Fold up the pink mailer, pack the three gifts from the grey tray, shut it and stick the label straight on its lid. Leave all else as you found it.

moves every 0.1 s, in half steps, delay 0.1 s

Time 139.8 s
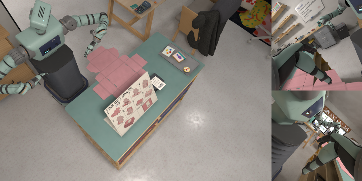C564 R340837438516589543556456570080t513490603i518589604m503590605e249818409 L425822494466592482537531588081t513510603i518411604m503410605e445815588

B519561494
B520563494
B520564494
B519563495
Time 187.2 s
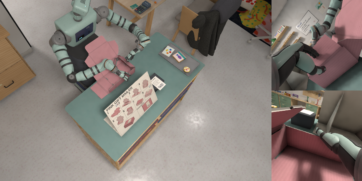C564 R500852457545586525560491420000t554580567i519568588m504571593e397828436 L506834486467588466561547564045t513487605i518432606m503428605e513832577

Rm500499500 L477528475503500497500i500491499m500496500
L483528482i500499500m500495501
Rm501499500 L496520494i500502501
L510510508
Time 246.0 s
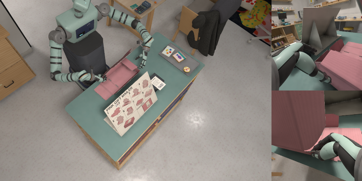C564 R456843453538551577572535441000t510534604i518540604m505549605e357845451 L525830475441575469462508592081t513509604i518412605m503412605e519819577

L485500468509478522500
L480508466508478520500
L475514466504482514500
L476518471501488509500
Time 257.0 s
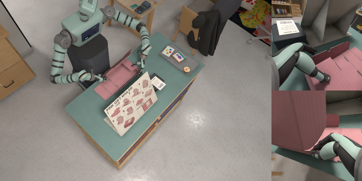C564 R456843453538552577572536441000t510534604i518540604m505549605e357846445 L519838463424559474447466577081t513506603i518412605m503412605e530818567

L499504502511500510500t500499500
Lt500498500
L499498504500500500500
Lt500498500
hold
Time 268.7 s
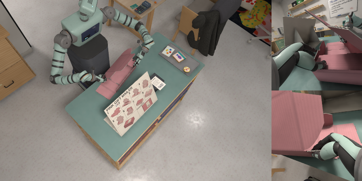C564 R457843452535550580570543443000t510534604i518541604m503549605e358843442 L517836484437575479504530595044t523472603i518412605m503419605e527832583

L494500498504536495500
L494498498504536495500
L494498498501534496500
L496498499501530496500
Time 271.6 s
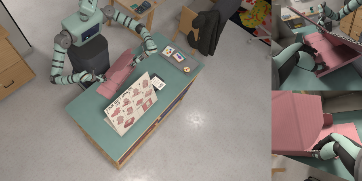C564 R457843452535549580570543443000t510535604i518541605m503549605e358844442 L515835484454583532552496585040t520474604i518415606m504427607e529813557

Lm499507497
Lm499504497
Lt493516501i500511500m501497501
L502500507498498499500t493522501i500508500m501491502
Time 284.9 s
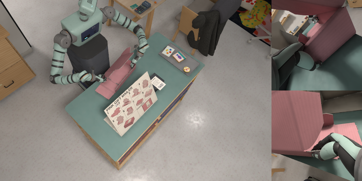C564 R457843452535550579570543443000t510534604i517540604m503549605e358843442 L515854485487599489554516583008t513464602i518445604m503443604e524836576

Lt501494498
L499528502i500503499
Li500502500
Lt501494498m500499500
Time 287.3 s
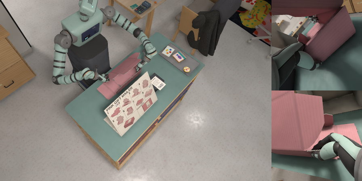C564 R465843453548550572559543432000t511534604i518541605m504549604e363845442 L528854475485599493567515572004t513464603i518448604m503447604e524828559

hold
hold
hold
Rt510519492i499492496m500491496 L497500501
Rt501502500i500499500m500499500 L497504501
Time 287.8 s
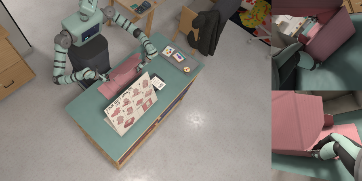C564 R465843453549550572558543431000t511534604i518541605m504549604e363845442 L529854474485599493569515571004t513464603i518448604m503447604e524827558

Rt500499500i500501500m500501500
R498500499t501499500i500502500m500502500
R485498487t502499500i500502500m500502500e492504504
R472496472t502498500i500503500m500503500
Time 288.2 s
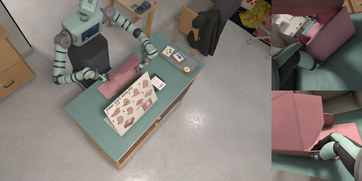C564 R465843453548550572558543431002t510531604i519542605m504550605e363845443 L529855474486599492569516571004t513464603i518448604m503447604e524827558

R461494460t501491499i500512500m500508500
R456494454t501487500i499518500m500513501
R458494454496496494500t501487500i499517500m500513500
R464492456491490491500i499510500m500507500e480504510
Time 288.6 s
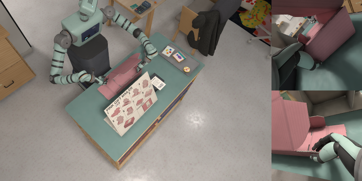C564 R458843444548550572558543431019t512524604i519553605m504558605e356843443 L529855474486599492569516571004t513464603i518448604m503447604e524827558

R479492468485484487500m500501500
R496494480483480482500m500498500
R503494484482478479500
R503492486482476479500
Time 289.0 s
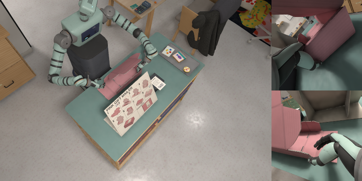C564 R453842437546552572570530435035t512516604i518563605m504564605e354845445 L529855474486599492569516571004t513464603i518448604m503447604e524827558

R503492486480476478500
R503492484480478478500
R503494486482478479500
R503494486480476478500e532514504
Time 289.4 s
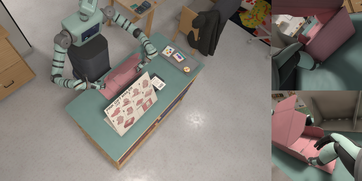C564 R453841433542555572584508446035t512516604i518563605m504563605e358848447 L529855474486599492569516571004t513464603i518448604m503447604e524827558

R503494486480476478500e535512501
R503492486479478480500e532506498
R503494486481478481500
R503492486482476479500
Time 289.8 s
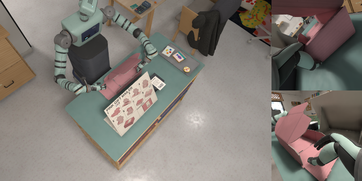C564 R454840430538559571591487462035t512516604i518563605m504563605e364851447 L529855474486599492569516571004t513464603i518448604m503447604e524827558

R503492486480476478500
R503492486480478478500
R501492485482478479500
R501494485481478481500
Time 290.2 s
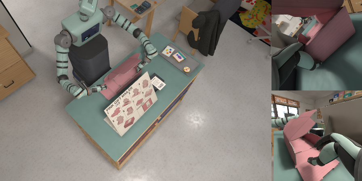C564 R455839426536563569593467482035t512516604i518563605m504563605e370850445 L529855474486599492569516571004t513464603i518448604m503447604e524827558

R503494486479478480500
R503492486480476478500
R503492486480476478500
R503492486482478479500
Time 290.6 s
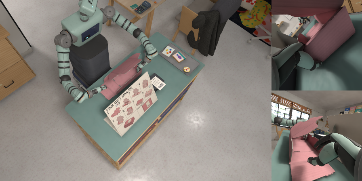C564 R455838422534568565587452504035t512516604i518563605m504563605e376847443 L529855474486599492569516571004t513464603i518448604m503447604e524827558

R500492487481478481500
R500494487479476480500
R503494486480476478500
R503492486481478481500
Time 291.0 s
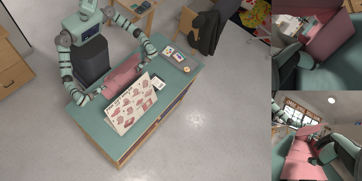C564 R455837419534571561576441527035t512516604i518563605m504563605e382842439 L529855474486599492569516571004t513464603i518448604m503447604e524827558

R499492489484484484500
R500494494489488490500
R501496498494494494500
hold
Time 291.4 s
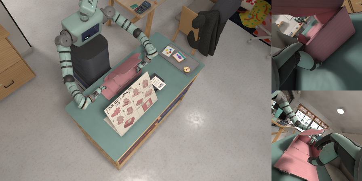C564 R456837416535574557563436543035t512516604i518563605m504563605e387837436 L529855474486599492569516571004t513464603i518448604m503447604e524827558

R499496502500500500500
Lt503476487i499516493m501505498
Rt501500500
Rt513504501i501510500m500504501
Rt535522494i502528497m500517503
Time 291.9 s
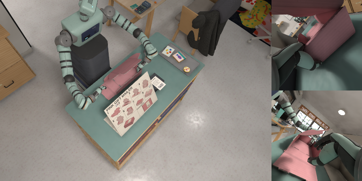C564 R456837416536574557562435544035t512516604i518563605m504563605e387836436 L529855474486599492569516571004t513464603i518448604m504447604e524827558

Rt543540481i504546485m500540498
Rt530553467i504541480m500551487
Rt498554462i503526482m500540483
Rt488536473i501513489
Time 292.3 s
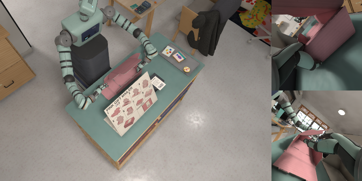C564 R456836416536574557562435544040t559552588i521607594m504603604e387836436 L529855474486599492569516571004t513464603i518448604m504447604e524827558

Rt492515488i500505496m500509493
Rt497503498i500498502m500499501
Rt497494508i501490509m500459516
Rt490488514i502482514m501419498
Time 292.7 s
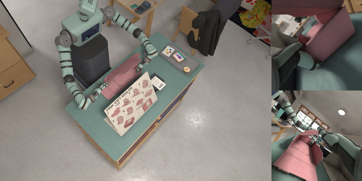C564 R456836416536574557562435544023t550585563i522618584m503624591e387836436 L529855474486599492569516571004t513464603i518448604m504447604e524827558

Rt482483514i502480514m501421463
Rt483486510i501485509m500454451
Rt488492502i500491504
Rt494498499i500495502m500499489
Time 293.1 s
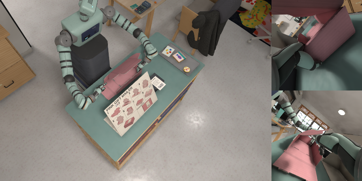C564 R456837416536574557562435544000t533570579i524597600m504534568e387836436 L529855474486599492569516571004t513464603i518448604m504447604e524827558

Rt499498500m500500494
R502496501498500499500m500501496
R519486500494502498500t500498501m500501497
R542474501487502494500
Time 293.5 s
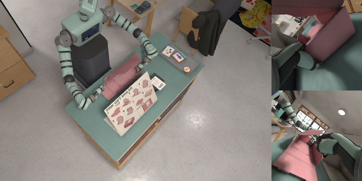C564 R456836416536574557562436545000t528567579i524592602m504533555e388836436 L529855474486599492569516571004t513464603i518448604m504447604e524827558

R568460499480504489500e565478503
R587450499477506486500e578470507
R588450508477508486500e571468509
R578456518481506487500e559474513
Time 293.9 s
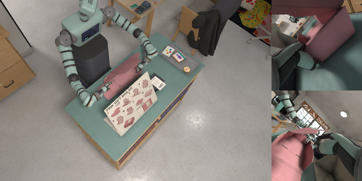C564 R470829415543578546559437551000t528566580i524592602m504534554e399832436 L529855474486599492569516571004t513464603i518448604m504447604e524827558

R563468532488504492500
R548482546
R537482553
R526476555500500500500
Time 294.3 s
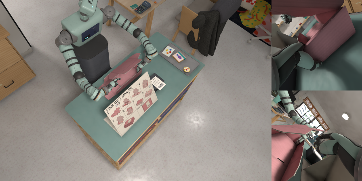C564 R485823421549579537557439555000t527566580i524592602m504534554e409830440 L529855474486599492569516571004t513464603i518448604m504447604e523827558

R496458556501496503500
R465442554501492504500
R446438554500490506500
R439444558502490507500
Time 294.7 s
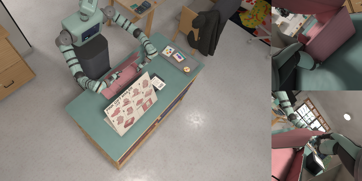C564 R485814433546580538557440557000t527566580i524592602m504534554e408832441 L529855474486599492569516571004t513464603i518448604m504447604e524827558

R435458561504490508500e466506487
R432470564501488509500e463508490 Lt504476487m500506497
R432482566501488509500i500501499e458510492
R432494566501488509500e455514496
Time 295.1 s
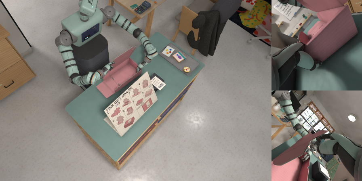C564 R471805446539583541556444561000t527566580i524592602m504534554e399833438 L528855474485599492569516571004t513464603i518448604m504447604e524827558

R437506561501488509500e458518499
R446512554501490509500e463518503
R456514544502492507500i501499500e469518504
R463514534503492505500e475516504
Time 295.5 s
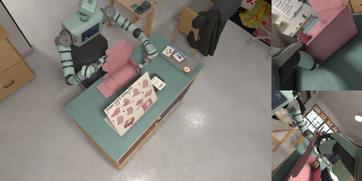C564 R458806459531585543555447564000t527566580i524593601m504534554e390837437 L528855474486599492569516571004t513464603i518448604m504447603e523827557

R479508518i501499501
R494502506499498502500i500499501
Ri500499501
hold
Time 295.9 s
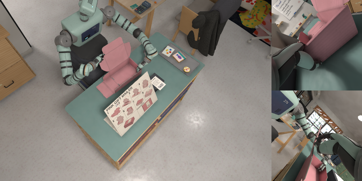C564 R453809464527585545554448566000t527566580i524592602m504534554e386840438 L528855474486599492569516571004t513464603i518448604m504447603e524827557

hold
hold
Ri501500500
R500498500 Lt505476487
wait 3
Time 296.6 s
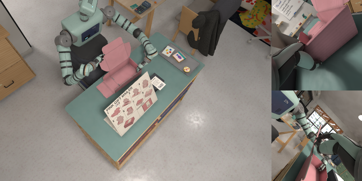C564 R453809463527585545554448566000t527566580i525592602m504534554e386839438 L528855474486599492569516571004t513464603i518448604m504447603e524827557

R491506522499502502500
R479516544501504503500
R469530555501504503500i499500500
R462542557501502504500e468544534
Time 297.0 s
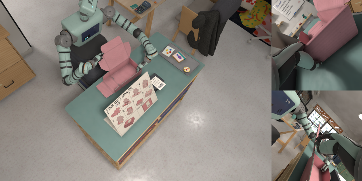C564 R450812469527586544556449565000t527566580i525592602m504534554e384842439 L529855474486599492569516571004t513464603i518448604m504447603e524827558

R465546547499498504500e469544536
R472544535e470538534
R477540526i501499500e472534533
R480534521e478528528
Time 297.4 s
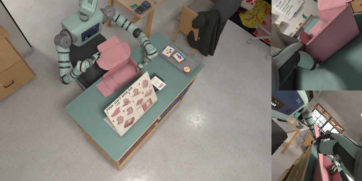C564 R443822478526586544557450565000t527566580i523593602m504534554e376851447 L528855474486599492569516571004t513464603i518448604m504447603e523827557

R489518513
Ri501499500
hold
hold
R509480492500502500500
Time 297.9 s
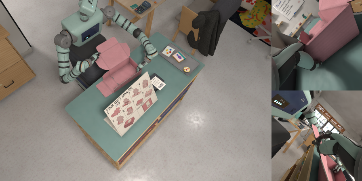C564 R441826480525586544557450565000t527566580i524592602m504534554e373855451 L528855474486599492569515571004t513464603i518448604m504446603e524827557

R523458482500504500500 Lt506476487i499516493
R540438469501506498500
R553426454499510496500i500499501e560450459
R565432439499512491500e567454470
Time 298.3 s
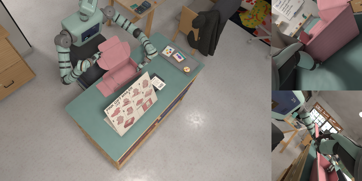C564 R447816475527586543559449563000t527566580i524592602m504534554e378849444 L528855474486599492569515571004t513464603i517448604m504446603e524827557

R570446429499512489500e563462481
R573466419500514487500i500501500e558472492
R572484417500514487500e554482501
R563500426499512489500e546492507
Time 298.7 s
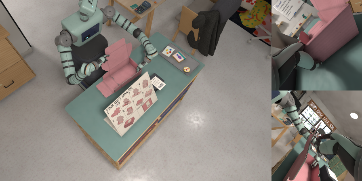C564 R463806458537583541561445557000t527566580i525592602m504534554e392840439 L528855474486599492569516571004t513464603i517448604m504447603e524827557

R553510437497512491500e539498511
R542516451496510492500
R530514466497508495500
R516508482
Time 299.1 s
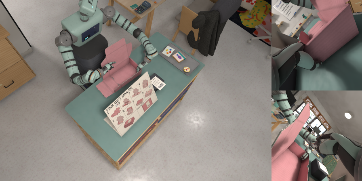C564 R475809446545581537561442554000t527566580i525593602m504534554e400839441 L528855474486599492569516571004t513464603i517448604m504446603e524827558

hold
hold
hold
R480506489499498502500
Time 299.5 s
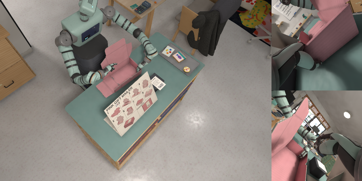C564 R476809444546581536562442553000t527566580i525593602m504534554e401839442 L528855474486599492569516571004t513464603i517448604m504446603e524827558

R455516477496496505500
R430526462493496508500
R410536453492494510500e428498482
R401544456494494513500e420502488
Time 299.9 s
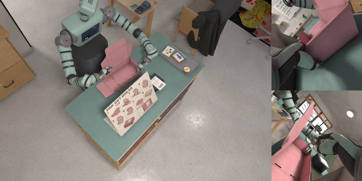C564 R465814437541584534563446556000t527566580i525593602m504534554e393839439 L528855474486599492569516571004t513464603i517448604m504446603e524827558

R398550472491496514500e413506494
R404558508489498515500e410524512
R416564542489500513500e415540533
R434576560489500515500e428548545
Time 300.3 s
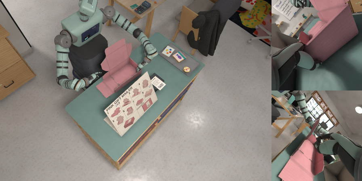C564 R443827435533590529566456561000t527566580i525593602m504534554e373842439 L528855474486599492569516571004t513464603i517448604m504447603e524827558

R454582561488500517500e448544548
R483570545488498517500e478532535
R504552527489494513500e504518518
R509528511
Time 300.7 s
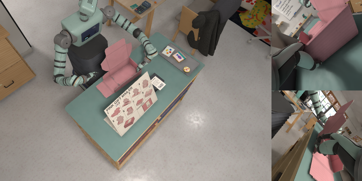C564 R435843445522595520570470565000t527566580i524593602m504534554e361851448 L528855474486599492569516571004t513464603i517448604m504447603e524827557

R505508504
R501498503499500502500
hold
hold
